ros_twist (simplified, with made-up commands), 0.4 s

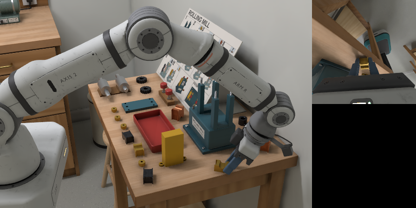R 631 42 868, -44 17 -88, -36 -93 0, 26. Base. Camera 396 -794 1551, 4 87 -49, 100 -6 -3

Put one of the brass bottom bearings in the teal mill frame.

twist: {linear: {x: 0.002, y: 0.001, z: 0.065}, angular: {x: 0.01, y: -0.01, z: 0.04}}
gripper: {position: 0.000}
cmd_vel: {linear: {x: 0.000, y: 0.000}, angular: {z: 0.000}}
